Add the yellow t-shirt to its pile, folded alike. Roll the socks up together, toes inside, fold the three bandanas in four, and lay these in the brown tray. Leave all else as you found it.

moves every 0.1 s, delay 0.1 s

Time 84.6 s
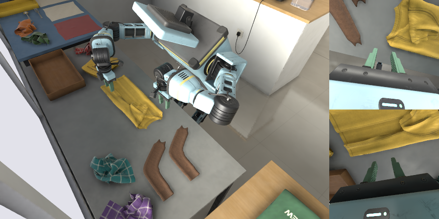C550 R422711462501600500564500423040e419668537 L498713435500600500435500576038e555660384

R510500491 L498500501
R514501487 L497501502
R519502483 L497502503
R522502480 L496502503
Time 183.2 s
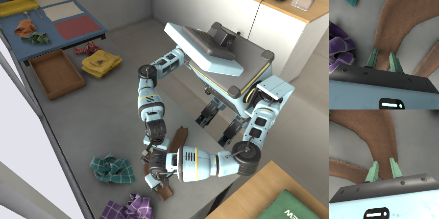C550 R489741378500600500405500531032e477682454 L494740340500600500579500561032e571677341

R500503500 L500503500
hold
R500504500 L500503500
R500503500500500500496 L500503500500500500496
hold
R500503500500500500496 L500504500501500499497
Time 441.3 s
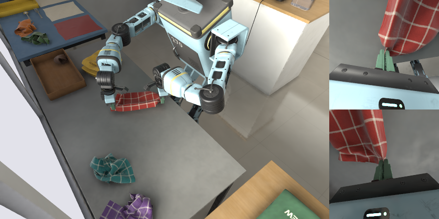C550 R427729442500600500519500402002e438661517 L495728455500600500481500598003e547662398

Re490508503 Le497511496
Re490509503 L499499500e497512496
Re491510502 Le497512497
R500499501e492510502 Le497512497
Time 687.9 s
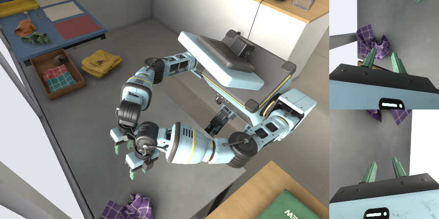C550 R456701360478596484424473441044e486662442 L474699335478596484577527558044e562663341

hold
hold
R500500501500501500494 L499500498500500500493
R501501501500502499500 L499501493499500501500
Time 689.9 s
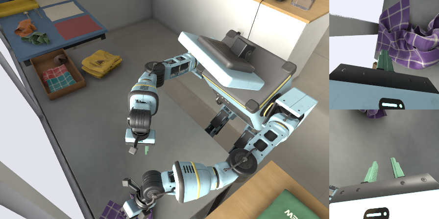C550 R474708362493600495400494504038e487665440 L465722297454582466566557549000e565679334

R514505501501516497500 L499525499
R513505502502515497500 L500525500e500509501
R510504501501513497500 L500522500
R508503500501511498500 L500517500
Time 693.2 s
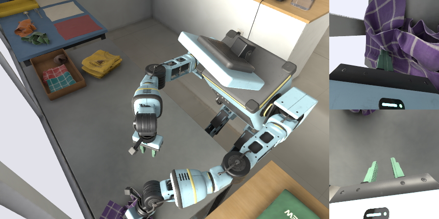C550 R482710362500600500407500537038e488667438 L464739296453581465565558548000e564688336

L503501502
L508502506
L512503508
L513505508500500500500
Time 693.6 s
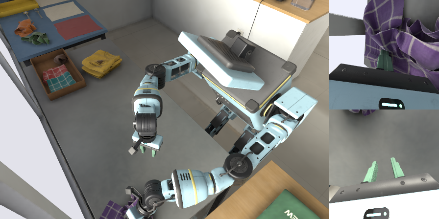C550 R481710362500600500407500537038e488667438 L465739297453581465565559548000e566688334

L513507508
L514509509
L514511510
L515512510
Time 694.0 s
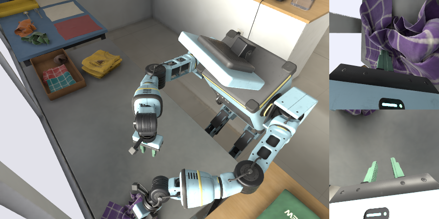C550 R482710362500600500407500537038e488667438 L470739301452580464564560548000e574688327

L515514510
L516515510
L513516508
hold
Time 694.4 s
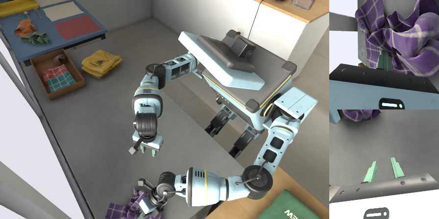C550 R482710363500600500407500537038e488667438 L476739305451579464563561547000e579688322

L504516501
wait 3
L503514501
L503511501
L503508501
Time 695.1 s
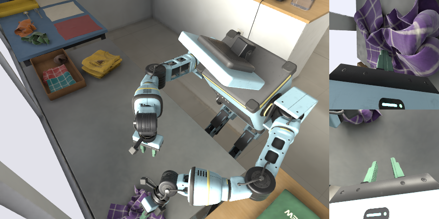C550 R482710363500600500407500537038e488667438 L477739306451579464563561548000e581688321

L502506500
L505504502
L510503506
L513503508
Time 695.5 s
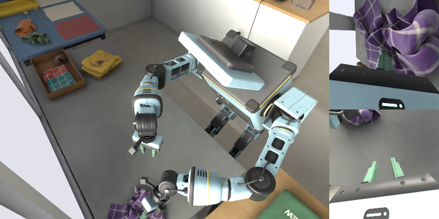C550 R482710362500600500407500537038e488667438 L478739306452580465564560548000e581687321

L514502509
L514502509
L514501510
L514501510
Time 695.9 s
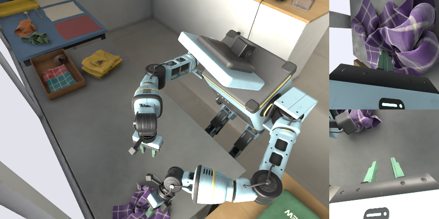C550 R482710362500600500407500537038e488667438 L483739310452581465565559548000e586687318

L513501509
L513501509
L513501510
L513501509
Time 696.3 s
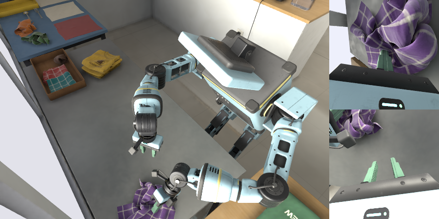C550 R482710362500600500407500537038e488667438 L489739314453581465565559548000e590687316

L513501509
L510501507
L505501504
hold
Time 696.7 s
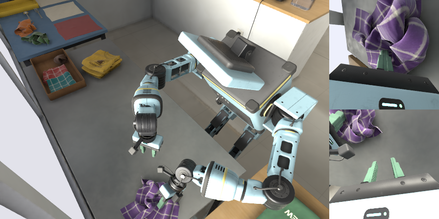C550 R482710362500600500407500537038e488667438 L494739318453581465565559548000e594688314

hold
hold
hold
hold
L502501501
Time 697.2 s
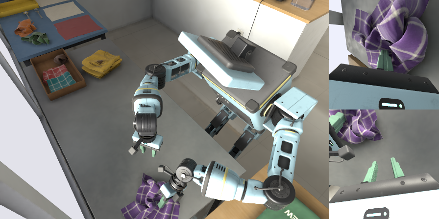C550 R482710362500600500407500537038e488667438 L495739319453581465565559548000e594688314

L508501505
L513501509
L515501511
L516501512
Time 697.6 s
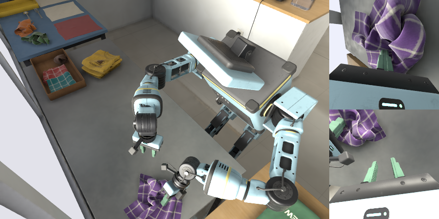C550 R482710362500600500407500537038e488667438 L499739321453581465565559548000e596688313

L516501512
L516501511
L516501511
L516501511
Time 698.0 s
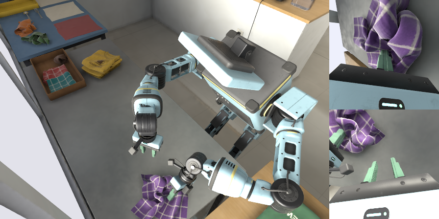C550 R482710362500600500407500537038e488667438 L505739326453581465565559548000e600688312

L516501512
L514501510
L508501505
hold
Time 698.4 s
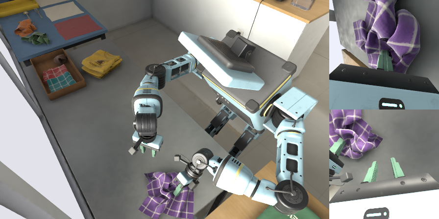C550 R482710362500600500407500537038e488667438 L512739331453581465565559548000e604689311

hold
L500498500
L501496501500500499520
L501491501
L502486503501500499500
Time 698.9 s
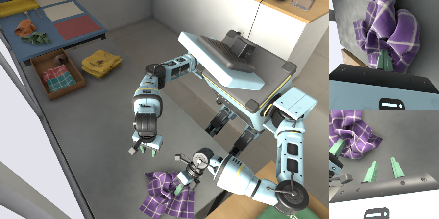C550 R482710362500600500407500537038e488667438 L512738331453581465565559548005e604688311

L505481504501500498500
L507477506502500497500
L508476507503500497500
L508475506503500497500
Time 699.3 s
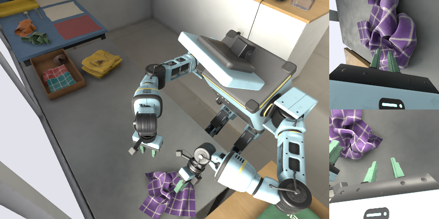C550 R482710362500600500407500537038e488667438 L514730333455583466567556549020e604685310

L507476505502500496500
L506477503502500496518
L504479500505499495500e498485501
L503481496507497493500
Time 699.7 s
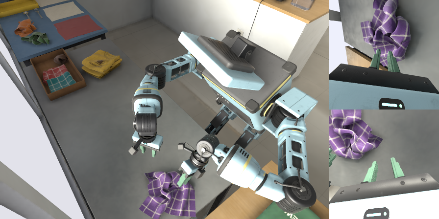C550 R482710362500600500407500537038e488667438 L517720335460586470569551551021e604679310

L502482492507497491500
L501482488507497491500
L500483483507497492500
L499485481507497492500
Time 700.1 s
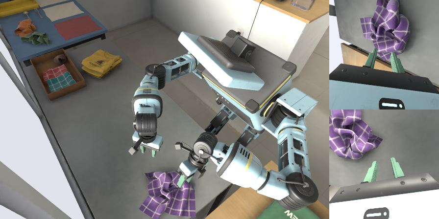C550 R482710362500600500407500537038e488667438 L518712332471593477572536559038e602674311

L499487482506498493500
L498490484505498495500
L498494488504499497500
L499496493502499498500
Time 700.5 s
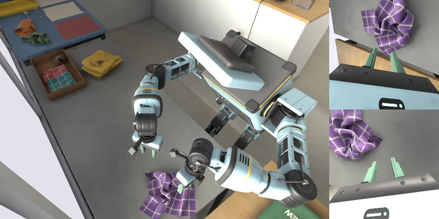C550 R482710362500600500407500537038e488667438 L518706324482597486573523564038e600671312

L500498497
hold
L500500499500500500500
hold
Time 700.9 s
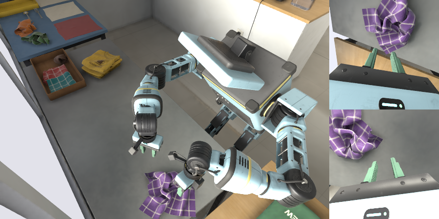C550 R482710362500600500407500537038e488667438 L518705322484598488573521565038e600671312

hold
hold
R500500501 L499501501
R499500502 L498501502 B500500502
R497500504500501499500 L496500503500501500500 B500500504
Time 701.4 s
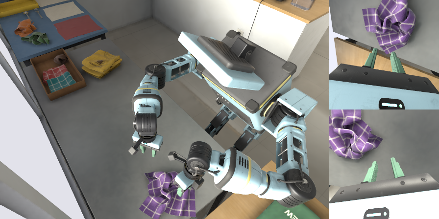C550 R482710363500600500407500537038e488667438 L517705322484598488573520565038e599671312

R496500506 L494500503 B500500506
R495500507500501500500 L492500505500502500500 B500500508
R494500508500502500500 L491500507500502500500 B500500510
R493500510500503500500 L490500507500502500500 B500500512
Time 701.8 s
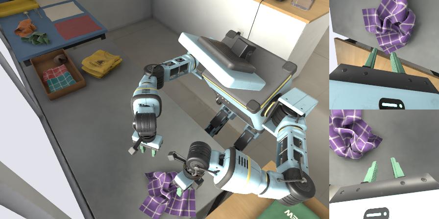C550 R481710362500600500407500537038e486668438 L517705322484598488573520565038e599671313

R492500512500503500500 L488500508500503500500 B500500514
R491501514500503500500 L486500510500503500500e487496506 B500500515
R490501515500503500500 L485500511500503500500e485494507 B500500516
R489500516500504500500 L484500512500504500500 B500500518
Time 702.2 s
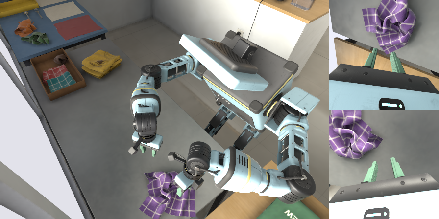C550 R481710363500600500407500537038e483668438 L517705322484598488573520565038e600670315

R489500517500504500500 L483500513500504500500 B500500520
R488500518500504500500 L482500513500504500500 B500500521
R487500519500504500500 L481500513500504500500 B500500522
R486500520500504500500e488498521 L480500514500505500500 B500500522
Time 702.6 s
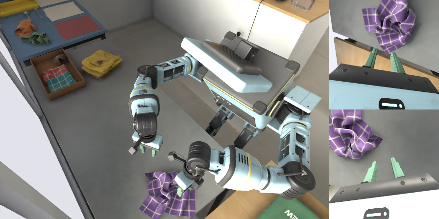C550 R482711363500600500407500537038e478669438 L518705322484598488573520565038e601669317

R486500520500505500500 L480500515500505500500 B500500523
R486500520500505500500 L480500515500505500500 B500500524
R487500521500504500500 L479499515500505501500 B500500524
R486500521500505500500 L479500515500504501500 B500500524
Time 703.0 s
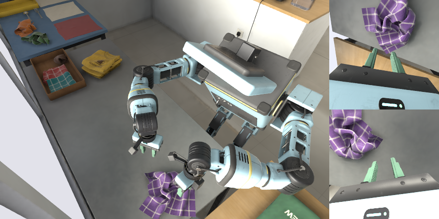C550 R482710362500600499407500537038e474669438 L518705322484598488573520565038e601669321

R486500521500505500500 L479501516500504500500 B500500524
R486500521500505500500 L479500516500505500500e481496512 B500500524
R486500520501505500500 L480500515500505500500e481495512 B500500523
R486500519501504500500 L480500514499504500500 B500500523
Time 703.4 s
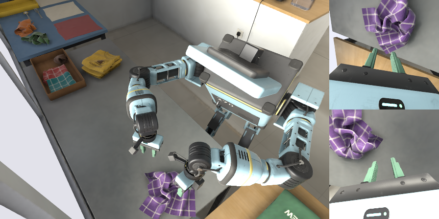C550 R482710362500600499407500537038e470670437 L518705322484598488573520565038e602668326

R487501519500504500500 L481501514500504500500 B500500522
R488501519500504500500 L482500513500504500500 B500500521
R488500518500504499500 L482499512500504500500 B500500520
R489499516500504499500 L483500512500504501500 B500500519
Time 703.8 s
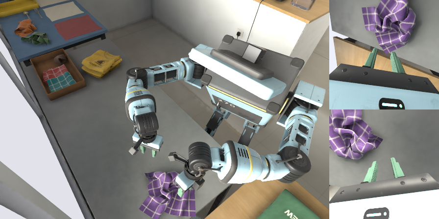C550 R482711362500600500407500536038e467671436 L518705322484598488573520566038e602668330

R490500515500503500500 L485500511500504501500 B500500517
R491500513500503500500 L487500510500503500500 B500500516
R491500512500503500500 L488500509500503500500 B500500515
R493500511500503500500 L489500508 B500500513
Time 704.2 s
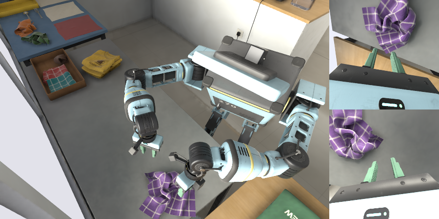C550 R482710362500600500407500536038e464672435 L518705322484598488573520566038e602668334

R494500509e496498511 L490500506500502500500 B500500511
R495500507500501500500e497497509 L492500505500502500500 B500500509
R495500506500501500500 L494500504 B500500507
R497500504500501500500 L496500503500501500500 B500500504
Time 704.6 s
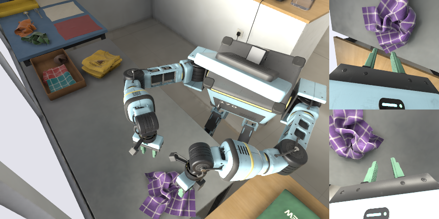C550 R482710362500600500407500536038e463671435 L518705322484598488573520566038e602668337

R498500502 L498500502 B500500502
R499500501 L499500501
hold
hold
R500500498500499500500 L500501500500499500500
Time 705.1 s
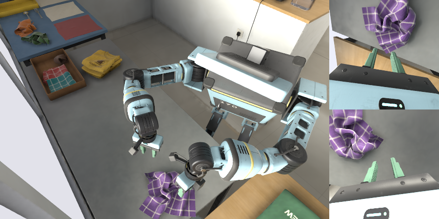C550 R482710362500600500407500536038e463671435 L518705322484598488573520566038e602667338

R500501496500497500500 L501501499500498500500
R500502493500493500500 L502503499501496499500
R500502490500490500500 L503504498502494499500
R500503486500487500500 L503506498502492499500
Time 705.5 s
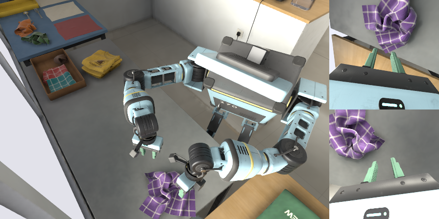C550 R482711360500600499404500529038e463672433 L519706322485598488570519569038e602668338

R499504483500484500500 L504506497502491499500
R499504481501483500500 L504507498502490499500
R500504481500483500500 L504507497502490499500
R500505481500482500500 L504507497502490498500
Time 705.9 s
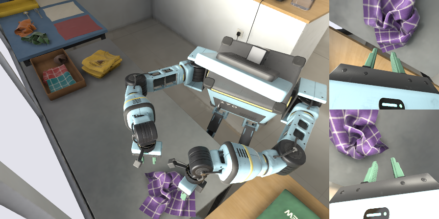C550 R482713352501600500400501506038e466672427 L520709321488599489560516579038e602669338

R499504481500482500500 L504507498502489498500
R499504481500482500500 L504507498502490499500
R499504481500482501500 L505507497502490499500
R500504481500483501500e511496484 L505507497502489499500
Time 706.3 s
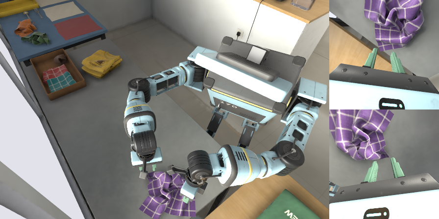C550 R482715344501600500402501479038e470673420 L522712319491599491547512587038e602671338

R500504481500483500500 L504507498502489498500
R499503481500482500500 L504507498503490498500
R499505481500482500500 L503507498503490499500
R500504480500482500500 L504507497502490499500
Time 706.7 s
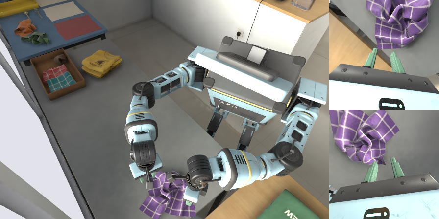C550 R481716336500600500411500454038e476672413 L524715319495600494533508594038e601673338

R500504480500482500500 L505507497502489499500
R500504481500483500500 L505507498502489498500
R499504481500483500500 L504507498502490498500
R499503481500482500500 L503507498502490499500
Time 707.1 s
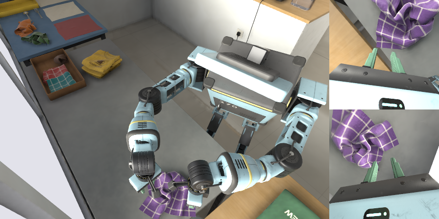C550 R482719328501600501427501432038e483673405 L526718317498600496517504598038e601674337

R499503482500483501500 L504507498502490499500
R500503484499486501500 L504506498502492499500
R500502487499489500500 L502504499502494499500
R500502492500492500500 L501503499501495499500
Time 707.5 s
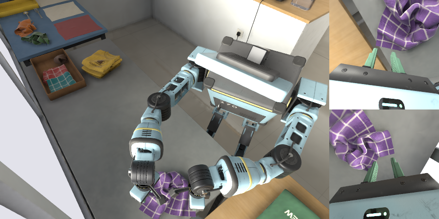C550 R481720320500600500444500417038e493673397 L527721316500600499504501600038e601676337

R500501495500495500500
L501501500500499500500
Le502497499
hold
